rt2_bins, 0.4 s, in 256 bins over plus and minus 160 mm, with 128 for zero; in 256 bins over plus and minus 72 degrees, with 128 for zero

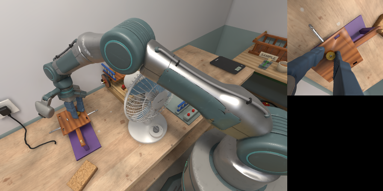R 695 234 103, -7 14 -99, -40 90 15, 32. Base. Camera 135 322 658, 49 -52 -70, -75 -66 -4

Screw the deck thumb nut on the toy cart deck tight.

0 128 128 128 128 128 128 255 128 128 128
